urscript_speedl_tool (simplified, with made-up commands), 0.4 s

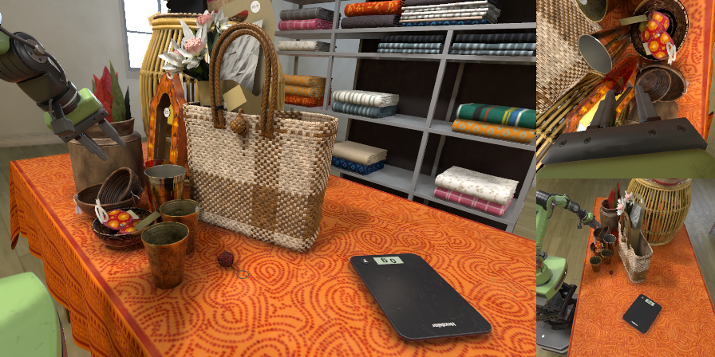R -334 191 647, 31 79 53, -74 55 -38, 36. Camera 405, 2 35 94, 100 -6 0

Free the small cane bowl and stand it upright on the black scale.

speedl(in_tool([-0.131, 0.052, 0.104, 0.07, -0.39, -0.55]), a=5)
rq_move(158)
